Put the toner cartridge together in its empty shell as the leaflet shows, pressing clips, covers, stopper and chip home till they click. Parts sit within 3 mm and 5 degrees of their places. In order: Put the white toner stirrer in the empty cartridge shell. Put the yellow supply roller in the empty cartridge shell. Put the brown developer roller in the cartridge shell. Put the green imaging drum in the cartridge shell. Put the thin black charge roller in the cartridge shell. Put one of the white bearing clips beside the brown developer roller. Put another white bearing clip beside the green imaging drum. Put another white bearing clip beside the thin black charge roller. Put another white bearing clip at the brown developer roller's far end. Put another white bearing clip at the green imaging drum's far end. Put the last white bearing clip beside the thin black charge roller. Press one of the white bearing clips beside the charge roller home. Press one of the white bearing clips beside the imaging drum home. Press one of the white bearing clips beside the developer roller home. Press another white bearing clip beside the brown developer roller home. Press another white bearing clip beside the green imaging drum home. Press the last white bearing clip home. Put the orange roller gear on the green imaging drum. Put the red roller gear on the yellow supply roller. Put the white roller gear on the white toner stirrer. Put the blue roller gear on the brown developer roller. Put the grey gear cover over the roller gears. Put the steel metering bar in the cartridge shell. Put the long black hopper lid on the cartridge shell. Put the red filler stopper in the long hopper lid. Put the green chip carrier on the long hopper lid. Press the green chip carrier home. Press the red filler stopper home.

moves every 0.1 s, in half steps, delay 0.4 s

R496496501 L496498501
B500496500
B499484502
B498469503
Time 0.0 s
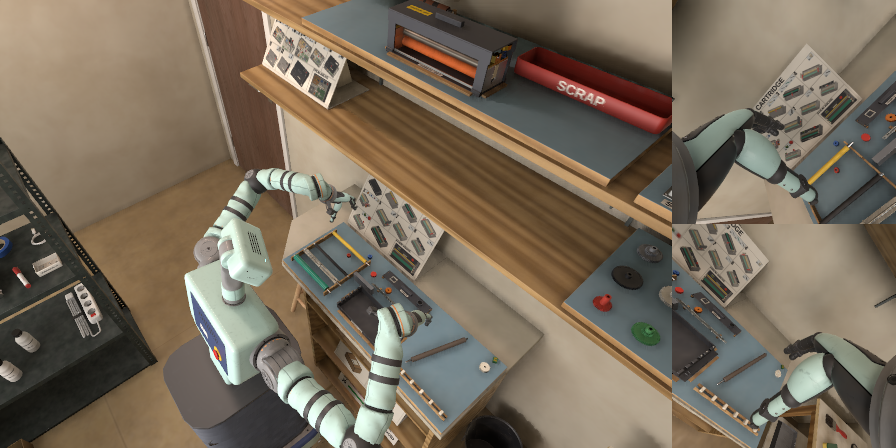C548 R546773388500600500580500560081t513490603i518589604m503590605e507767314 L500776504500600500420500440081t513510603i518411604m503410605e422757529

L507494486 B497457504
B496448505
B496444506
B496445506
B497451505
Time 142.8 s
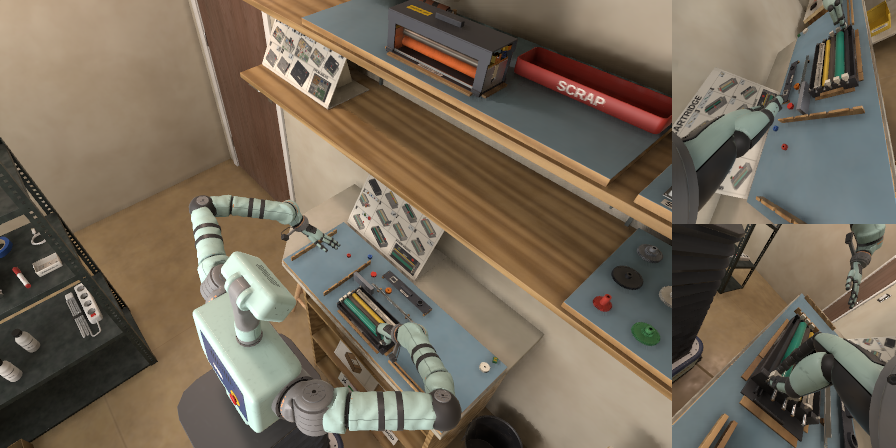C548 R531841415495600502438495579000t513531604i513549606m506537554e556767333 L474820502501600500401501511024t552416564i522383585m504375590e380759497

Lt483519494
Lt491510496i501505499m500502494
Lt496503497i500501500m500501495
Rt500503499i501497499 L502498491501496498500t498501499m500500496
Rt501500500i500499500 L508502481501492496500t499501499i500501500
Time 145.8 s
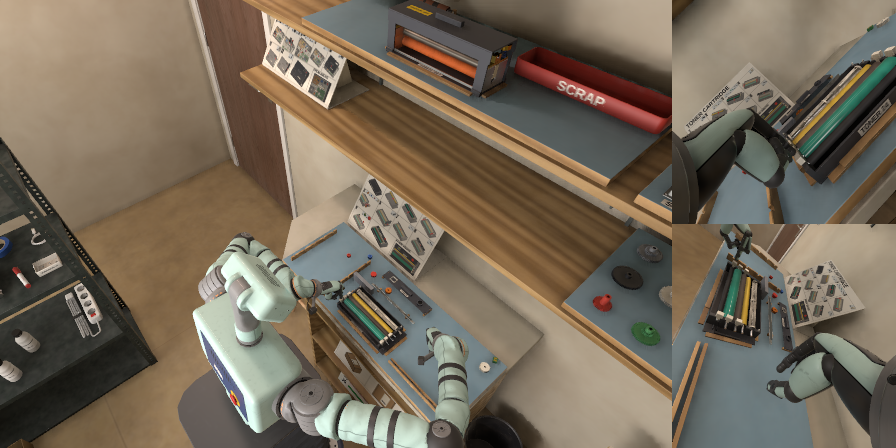C548 R567820399500600500494500600007t513526604i513554606m505536562e549751311 L496838458534594508418533453000t518463568i515460605m505464563e406805495

hold
hold
R496496502
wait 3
L498502499
L498508499
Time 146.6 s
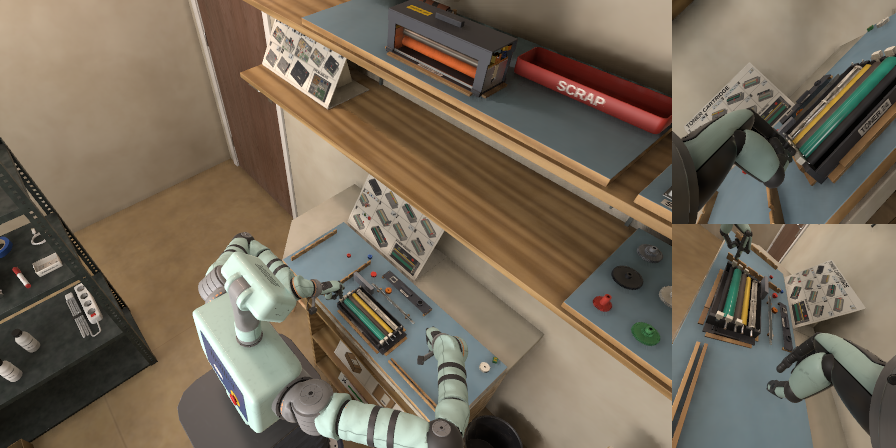C548 R567820399501600500494500600007t513526604i513554606m505536562e550751311 L495838458534594508418533453000t518463568i515460605m505464563e406805495

L497512500
L497514500
L497520500
L500526500
L502526501
hold
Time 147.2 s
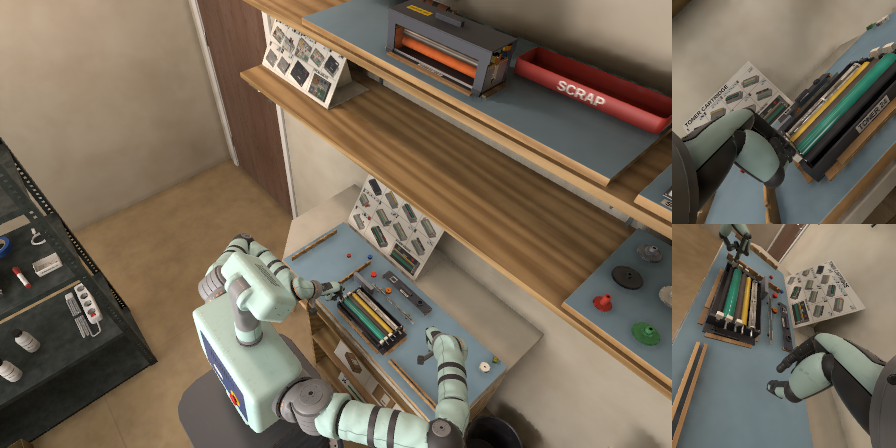C548 R566820399501600500494500600007t513526604i513554606m505536562e550751311 L496840458534594508418534453000t518463568i515460605m505464563e406806494

Li500503499
hold
hold
Li501503499
hold
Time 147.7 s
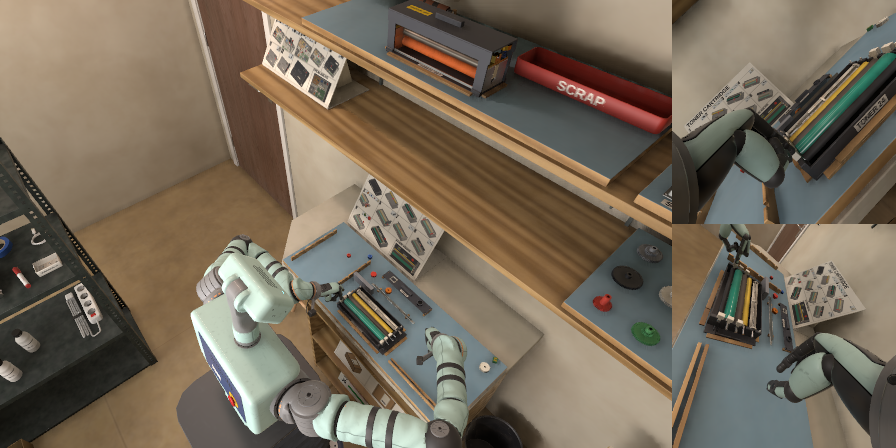C548 R566820399501600500494500600007t513526604i513554606m505536562e550751311 L495840458535593509419535453000t518463568i514458605m505464563e405806494

Li501504499
L502522501
L502506501
L500488500i500503499
L503480503
L508478506e511482509
L510488510i500499500e512482507
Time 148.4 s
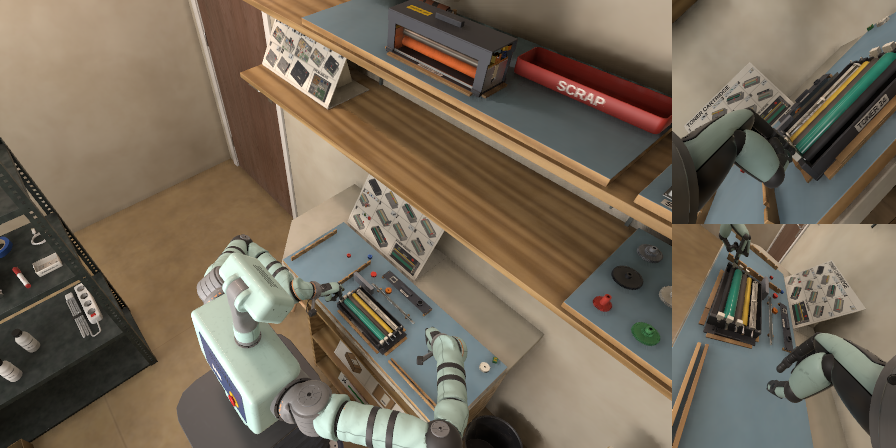C548 R566820399501600500494500600007t513526604i513554606m505536562e550751311 L495840458535593509419535453000t518463568i515459605m505464563e405806494

L513498513
L510506510
L505510504
L500514500i499496501
L498516499
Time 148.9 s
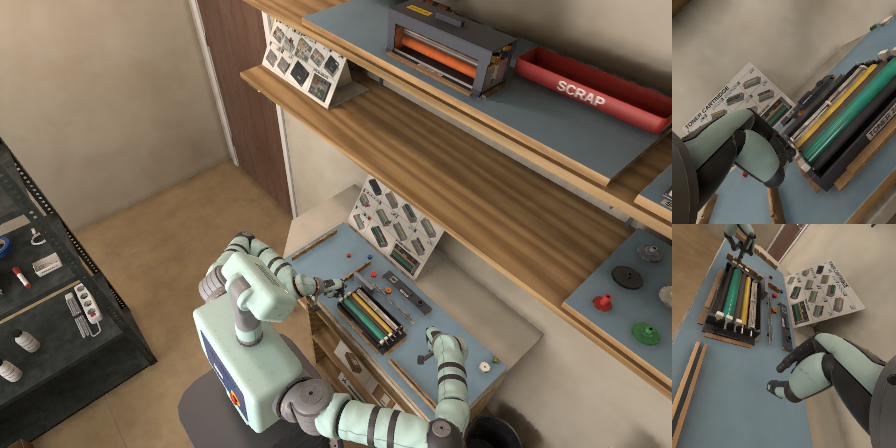C548 R566820399501600500494500600007t513526604i513554606m505536562e550751311 L498837460534594508418533453000t518463568i515462604m505464563e407804495

L497518500
L497526500i500498501
L499526502i500498501
Li500498501
hold
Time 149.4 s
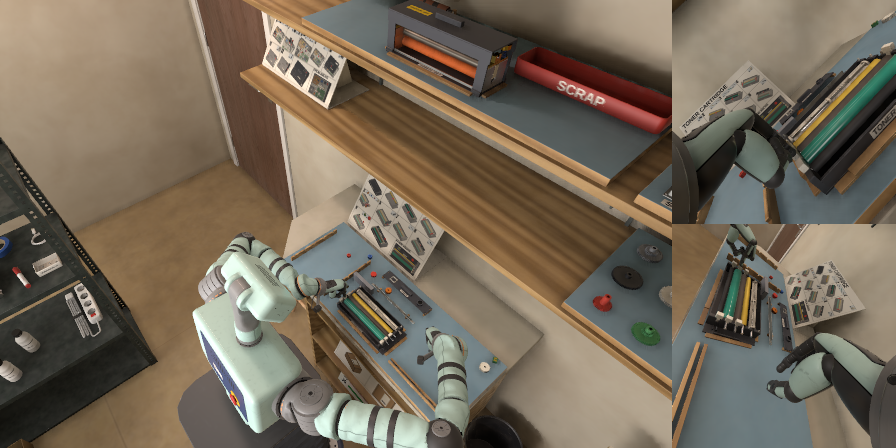C548 R566820399501600500494500600007t513526604i513554606m505536562e550751311 L499840461534594508418534453000t518463568i515461604m505464563e407804495

hold
hold
L502506501i499500500
L500488503
L507480508
L511478509e512482507
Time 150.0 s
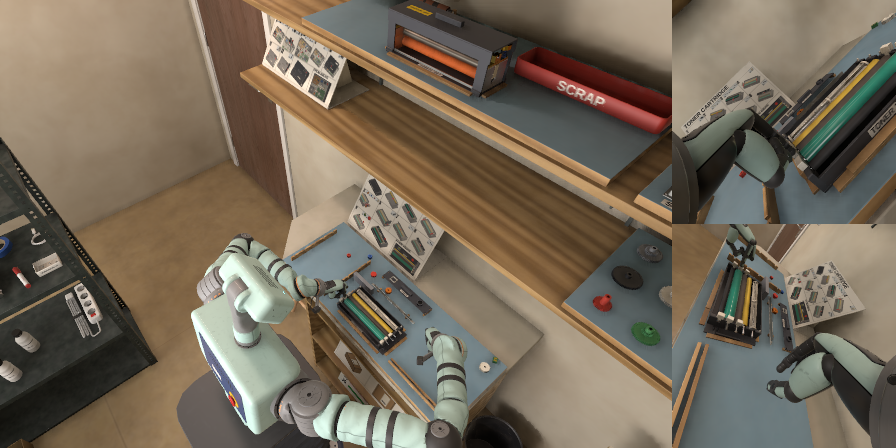C548 R566820399501600500494500600007t513526604i513554606m505536562e550751311 L499840461535593509419535453000t518463568i515459605m505464563e407805495

L512488510i500501500e512484507
L516498513e510490503
L510506510
L502510504
L499514502
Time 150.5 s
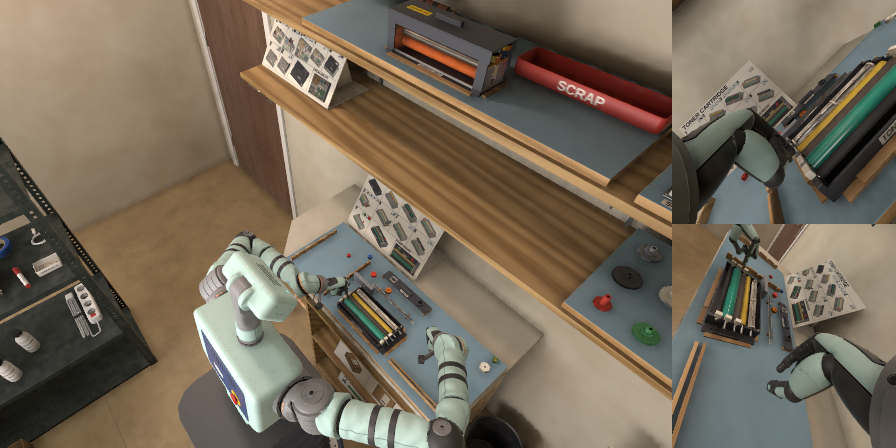C548 R567821400500600500494500600007t513526604i513554606m505536562e550751311 L501838462534594508418533453000t518463568i514459605m505464563e408803496

L500516500
L498520499i500499500
L498526499
L500526500
hold
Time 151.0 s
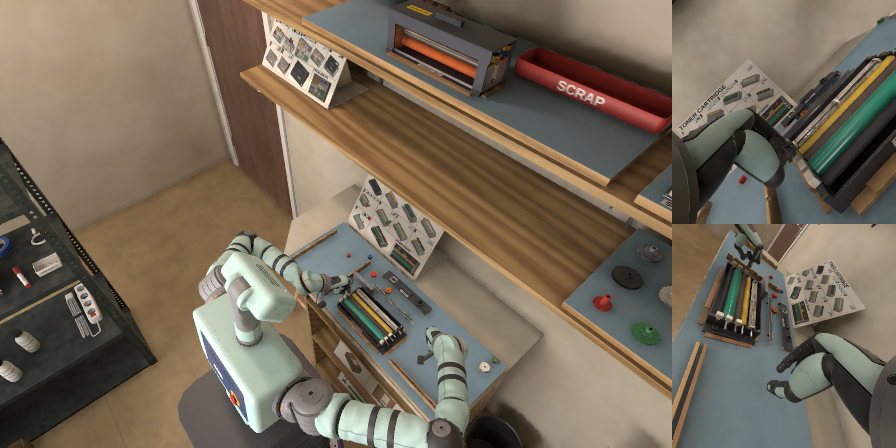C548 R567820399501600500494500600007t513526604i513554606m505536562e550751311 L503840465534594508418534453000t518463568i515460604m505464563e409803496

hold
hold
Li500503499
hold
hold
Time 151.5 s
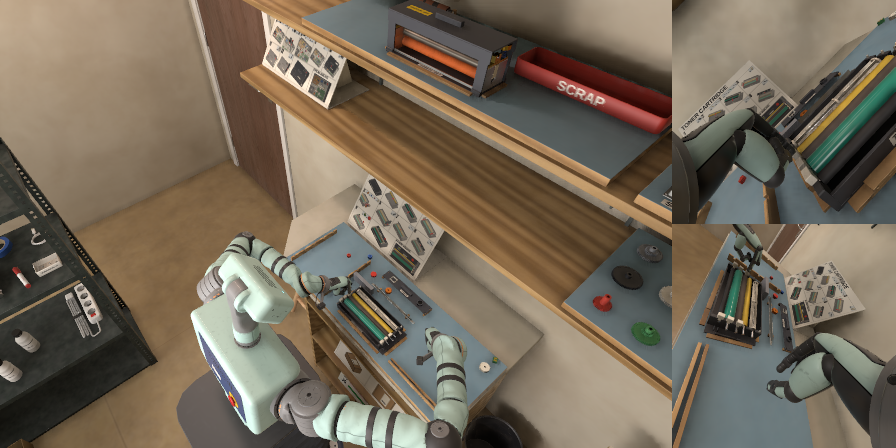C548 R566820399501600500494500600007t513526604i513554606m505536562e550751311 L503840464535593509419535453000t518463568i514458605m505464563e409804495

L502510501i501503499
L500492500i501504499
L504466495e515484507
L511442483e531478507
L529446454i500499500e563498492
L551462428e595522471
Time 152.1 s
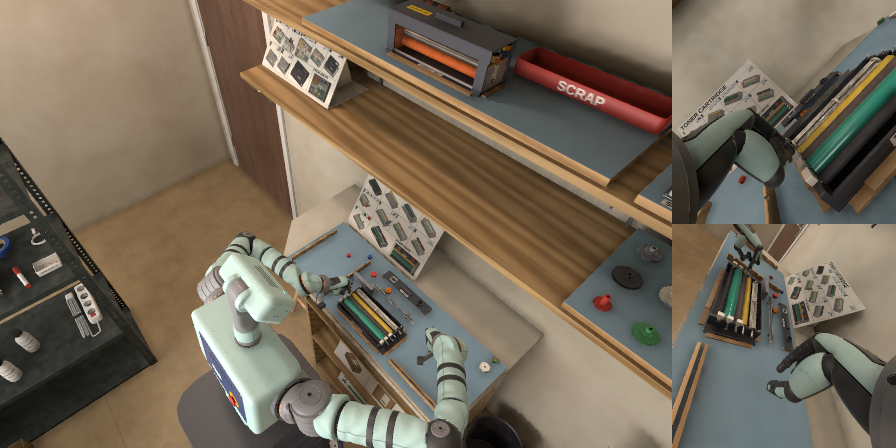C548 R566820399501600500494500600007t513526604i513554606m505536562e550751311 L503840464534594508418534453000t518463568i514459605m505464563e409804495

L562478417e606532455
L568490416e604530445
L568496416i499499501e597526437
L562498417e590520434
L560500420e580512433
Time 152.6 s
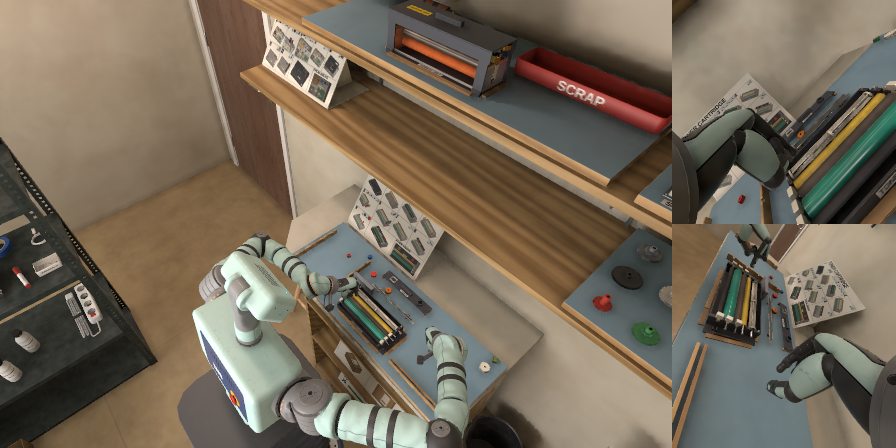C548 R566820399501600500494500600007t513526604i513554606m505536562e550751311 L512829453534594508418533453000t518463568i515462604m505464563e422803493

L555508426i500498501e567506436
L549520437e551504443
L537530451e536504455
L521534471
L509528489
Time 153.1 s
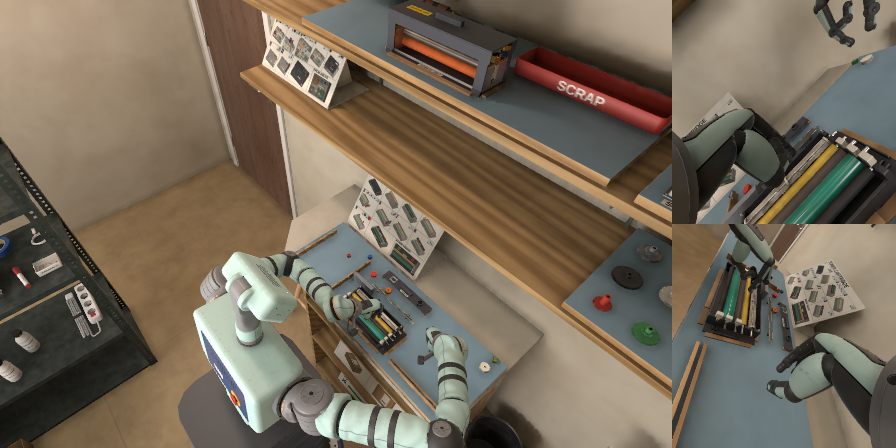C548 R567820399501600500494500600007t513526604i513554606m505536562e550751311 L530830431533594508418533453000t518463568i515461604m505464563e448810476

L500516500
hold
hold
hold
hold
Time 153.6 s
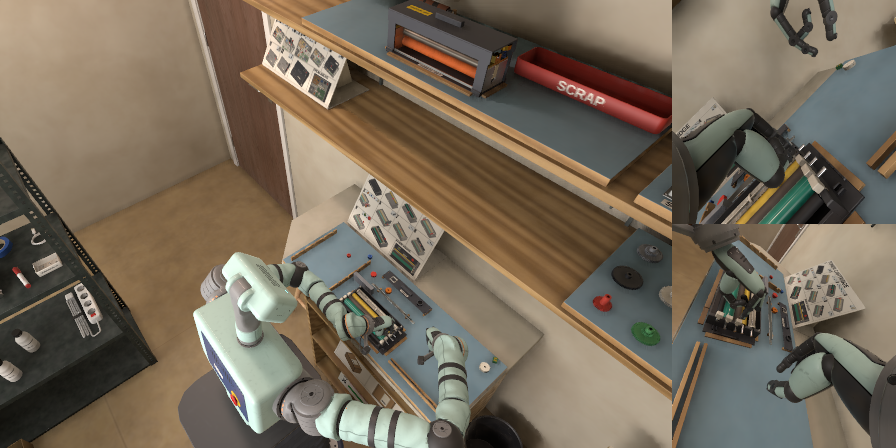C548 R567820399501600500494500600007t513526604i513554606m505536562e550751311 L538837421533594508418533453000t518463568i515459605m505464563e457811465

hold
hold
L496496502
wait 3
L496502502
L496508502
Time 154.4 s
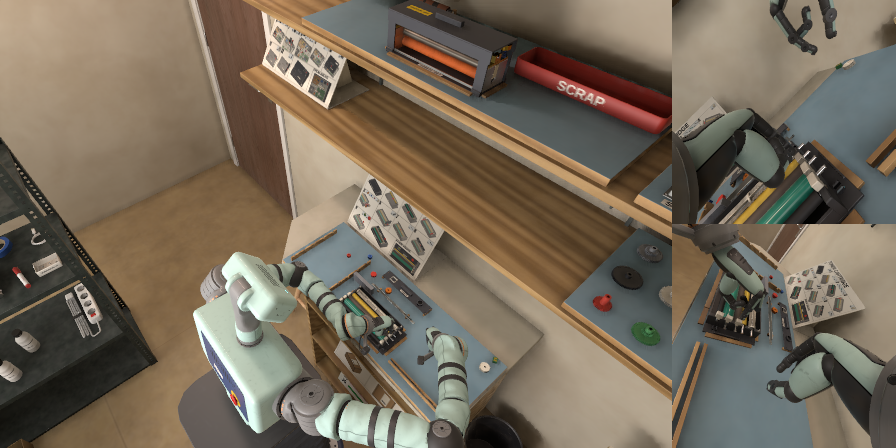C548 R567820399501600500494500600007t513526604i513554606m505536562e550751311 L538838422534594508418533453000t518463568i515459605m505464563e456812465

L499512502
L499516502
L497518500
L499524502
L500524503i500503499
hold
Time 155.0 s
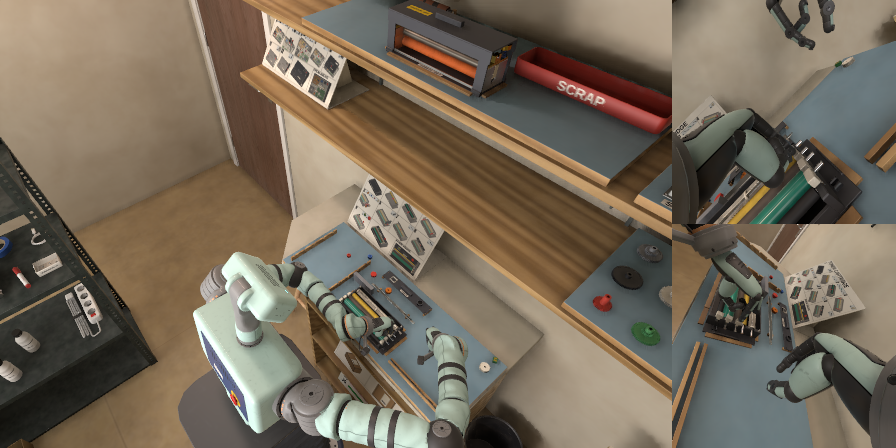C548 R567820399501600500494500600007t513526604i513554606m505536562e550751311 L538840422534594508418534453000t518463568i515459605m505464563e456812465

hold
L502524504i500505498
Li501505498
Li501506498
Li501508497
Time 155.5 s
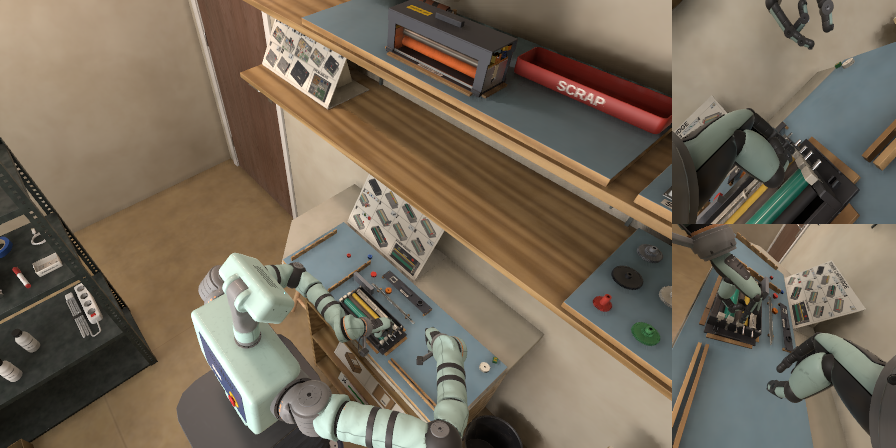C548 R566820399501600500494500600007t513526604i513554606m505536562e550751311 L538840422535593508419535453000t518463568i514457606m505464563e456813465

Li501509497
Li501506498
L500528503i501506498
L500530503i501506498e500500500
L499530502i501507498
hold
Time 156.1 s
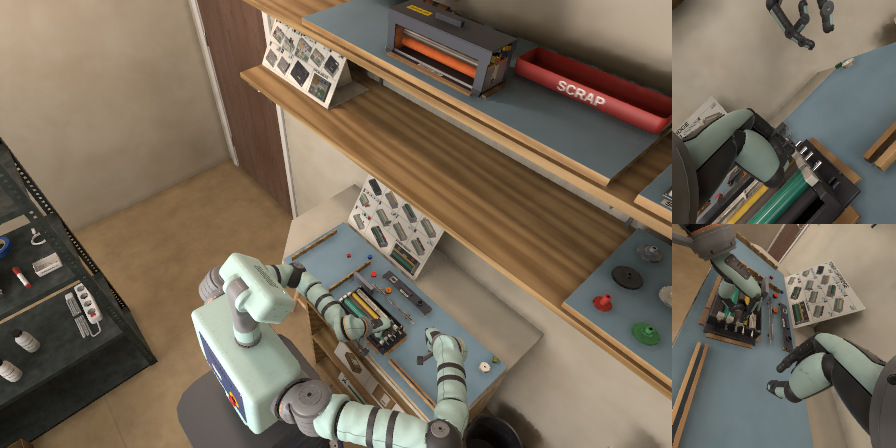C548 R566820399501600500494500600007t513526604i513554606m505536562e550751311 L538840422536593508419535453000t518463568i514457605m505464563e456813465

hold
hold
hold
hold
L500534503i501508497
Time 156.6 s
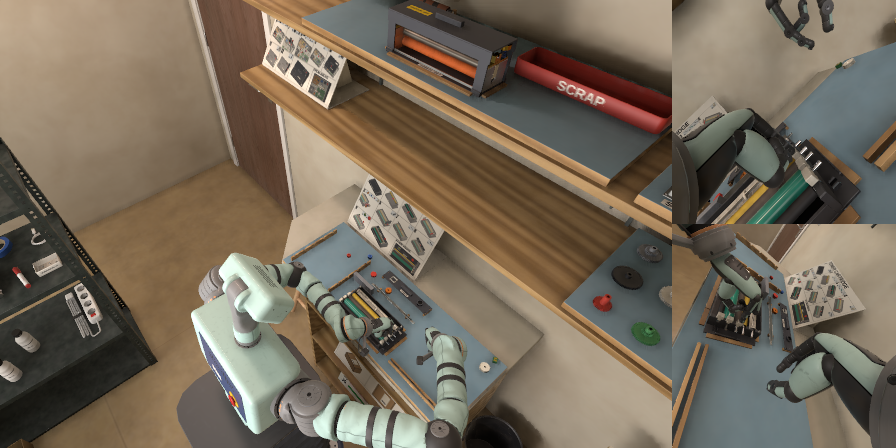C548 R566820399501600500494500600007t513526604i513554606m505536562e550751311 L538840422536593509419536453000t518463568i514458605m505464563e456812466

L500536503
Li502509497
Li502510496
Li502511496
hold
Li501512495
L500536503i502512495
hold
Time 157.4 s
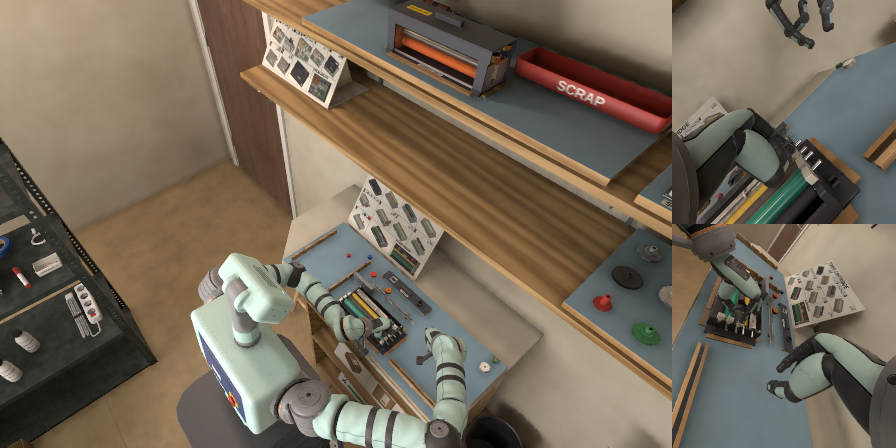C548 R566820399501600500494500600007t513526604i513554606m505536562e550751311 L538840422536593509419536453000t518463568i515457606m505464563e456812466

Li502513495
hold
L501530496i499513494
L501508496i499512495
L498484496
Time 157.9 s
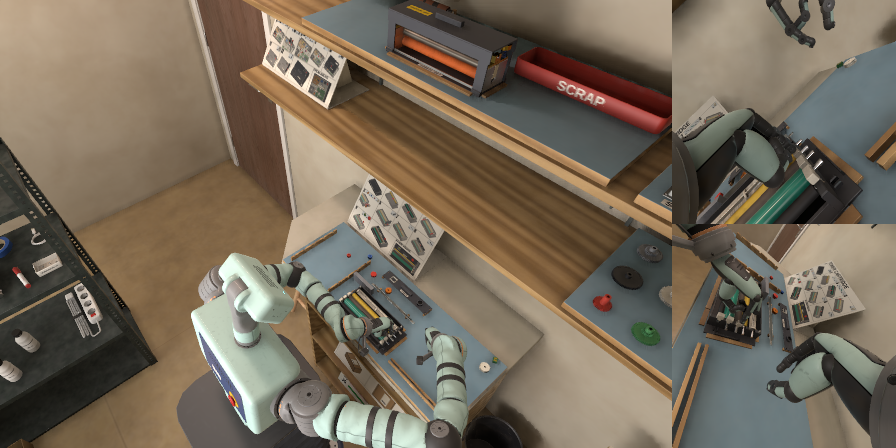C548 R566820399501600500494500600007t513526604i513554606m505536562e550751311 L538840423536593509419536453000t518463568i517457606m505464563e456812466

L491478495i502513494e504494498
L482478491i501505498e501496498
L474488484i500498501
L475500483i499495502
L486506489i499496502
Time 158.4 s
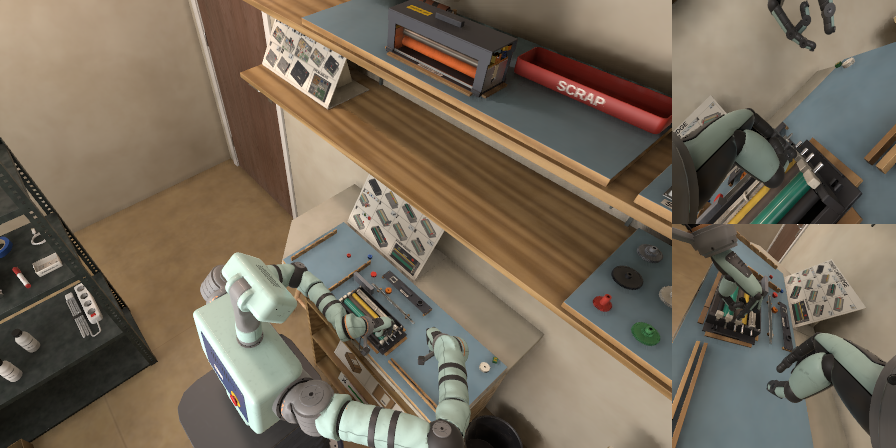C548 R567821399500600500494500600007t513526604i513554606m505536562e550751311 L538839422534594508418534453000t518463568i516467602m505464563e456813465

L495510496i499495502
L499514502
L499518502i500499500
L497518500i500499500
L497526500
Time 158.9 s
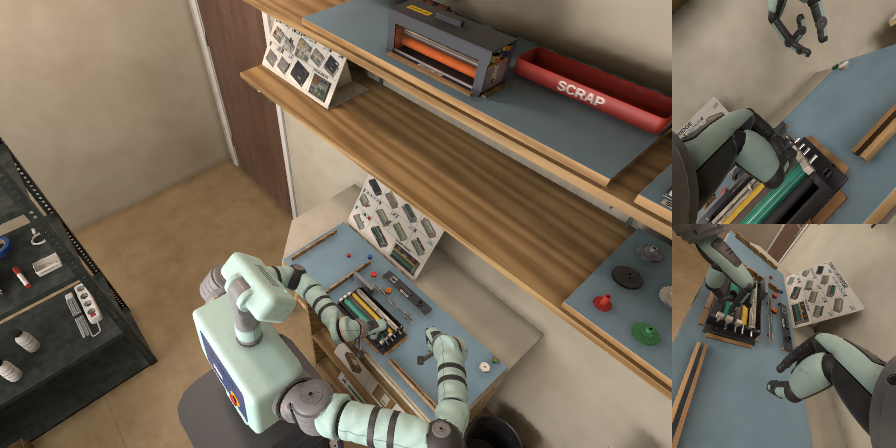C548 R566820399501600500494500600007t513526604i513554606m505536562e549751311 L534838419534594508418534453000t518464568i515463603m505464563e455814464

Li500501500
L502526504i500503499
hold
Li500503499
hold
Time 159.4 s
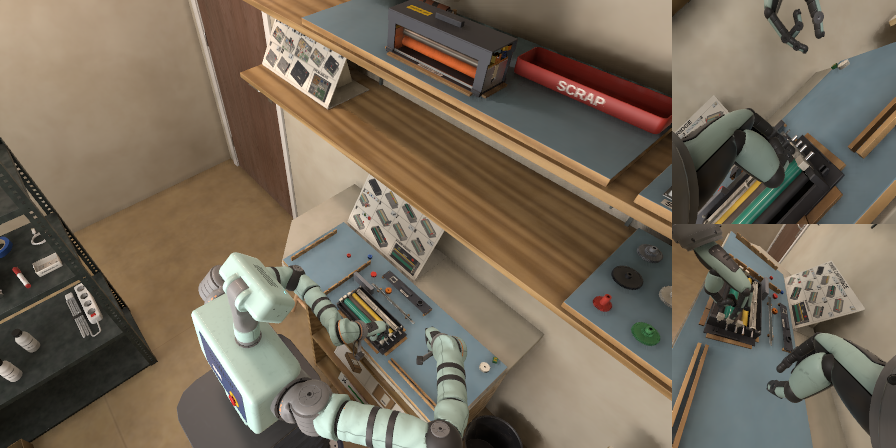C548 R566820399501600500494500600007t513526604i513554606m505536562e550751311 L533840418535593508419535453000t518463568i514457605m505464563e454815464

L500526503
Li500503499
Li500504499
hold
L502528504
L502530504
L500532503e502498501
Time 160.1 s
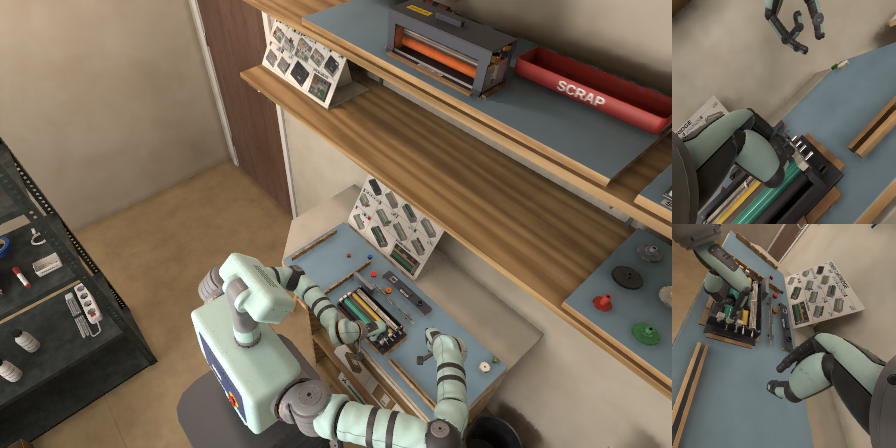C548 R566820399501600500494500600007t513526604i513554606m505536562e550751311 L533840418536593508419535453000t518463568i514458605m505464563e454815464

hold
hold
hold
hold
L502534504
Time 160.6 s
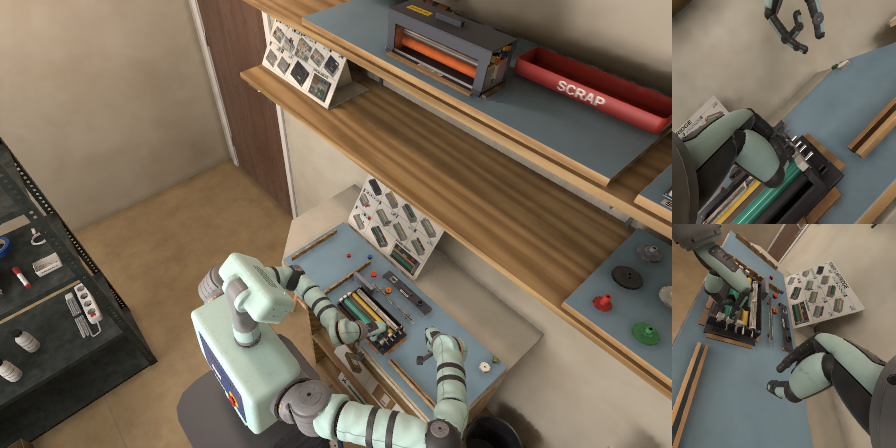C548 R566820399501600500494500600007t513526604i513554606m505536562e550751311 L534840418536593508419535453000t518463568i514459605m505464563e455814464

hold
L502536504
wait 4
L502524504i500504499
L500512503
L500492503
L497476500i501505498
L496468499
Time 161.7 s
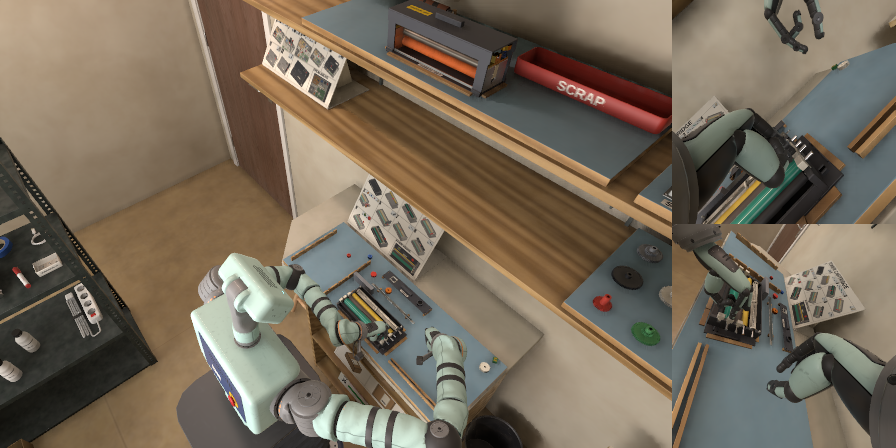C548 R566820399501600500494500600007t513526604i513554606m505536562e550751311 L534840418536593509419536454000t518463568i514459605m505464563e455814464

L494470498i500499500e507488501
L494480498i499497501
Li499496502
hold
L499500502i500499500
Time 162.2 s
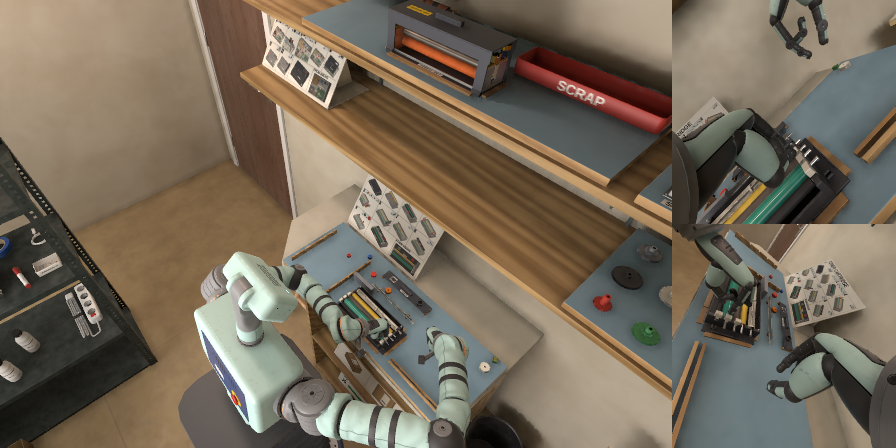C548 R567820399500600500494500600007t513526604i513554606m505536562e550751311 L534837419534594508418533453000t518463568i515464603m505464563e455815464

hold
hold
hold
L497508500
L498518499
